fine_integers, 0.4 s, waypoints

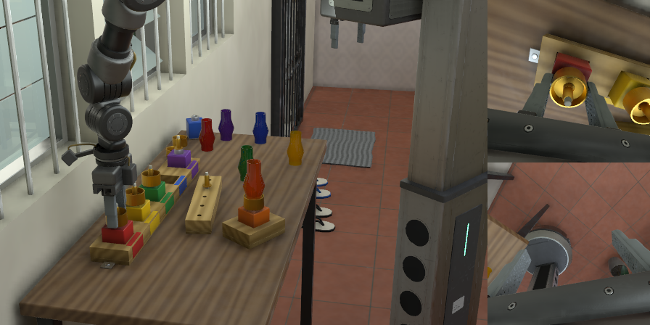R 515 -367 1057, 0 0 -100, 0 -100 0, 110. L 239 645 883, 0 0 -100, 64 -77 0, 43. Base. Camera -908 1288 1511, 70 -61 -37, -65 -76 -1
51541,-36697,105703,-31412,4,16,11000,23923,64510,88347,29495,10671,6,4308,0,0,0

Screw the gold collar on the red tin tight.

51521,-36676,105730,-31413,3,8,11000,23841,64633,88415,29581,10432,4,5806,4,1,-2
